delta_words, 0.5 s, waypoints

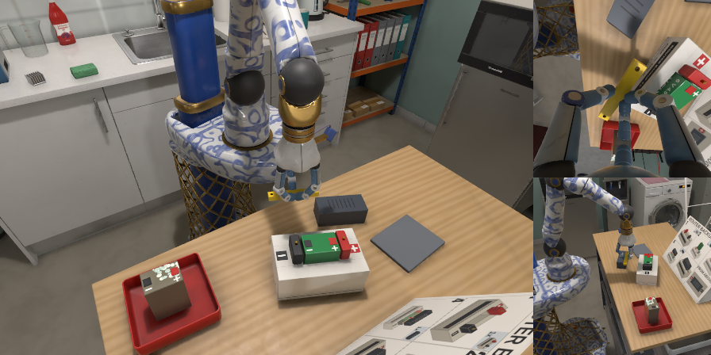R 58 477 495, 1 100 -1, 14 -1 -99, 11, tips 0 -20 146, 6 9 142, -6 9 142. Camera 623, 0 66 75, 100 0 0

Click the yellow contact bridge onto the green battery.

R right 42 up 10 near 98 tipaway 3 cw 2 close 11t500516492i492490493m509490493
